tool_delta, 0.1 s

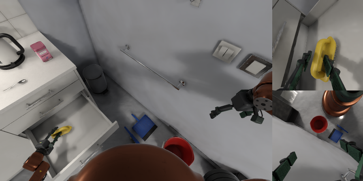R 444 600 237, -1 100 0, -100 -1 -2, 138. L -631 1042 279, 2 53 85, 28 82 -51, 43. Camera 1118, 0 84 54, 100 0 0

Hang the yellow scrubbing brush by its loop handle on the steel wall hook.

L500500500500500500460
